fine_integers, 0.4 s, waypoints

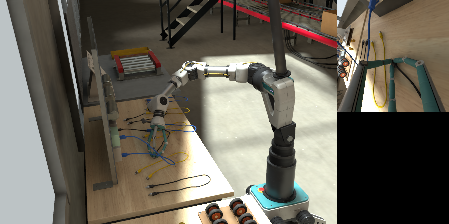R 732 25 13, 29 68 -67, -27 -61 -75, 9, tips 0 -10 199, 11 3 199, -11 3 199. Base. Camera 963 1562 986, -18 -88 -43, -97 23 -7
73218,2522,1281,-22598,4755,-2046,926,0,-1030,19867,1087,319,19872,-1094,343,19897,0,0,0

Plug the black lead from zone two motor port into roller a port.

71708,-1184,6458,-22078,6950,-3239,0,0,-296,19594,-348,-142,19380,501,-283,19220,35,7,-2
